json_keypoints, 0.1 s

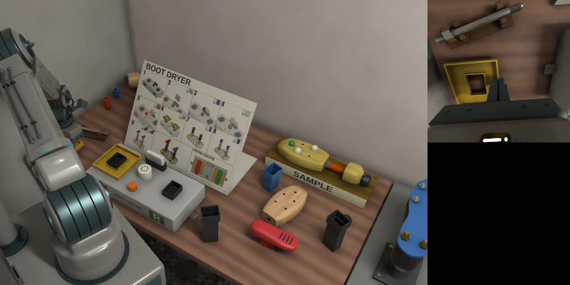R 219 515 29, 0 0 -100, 34 -94 0, 1. Base. Camera -86 -606 1059, 46 57 -68, 78 -63 1
{"arm": {"points": [219.1, 515.1, 149.4, 215.4, 524.7, 29.3, 222.7, 504.5, 29.4]}, "base": [0.0, 0.0, 0.000]}

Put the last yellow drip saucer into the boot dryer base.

{"arm": {"points": [222.7, 502.8, 190.7, 219.3, 512.2, 70.6, 226.3, 492.9, 70.7]}, "base": [0.1, 0.0, 0.000]}
